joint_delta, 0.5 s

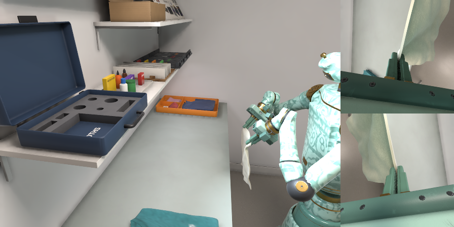R joints 52 32 -42 138 79 -116 11, 454 -86 1037, 59 38 -71, 77 0 64, 4. L joints 54 28 -42 138 92 -142 27, 454 109 1045, 62 -21 -76, -77 1 -63, 3. Torso joints 316. Base. Camera 614 1161 1606, 19 -90 -38, -98 -21 0

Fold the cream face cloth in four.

R413496475470425562451502 L378514518488399590391500
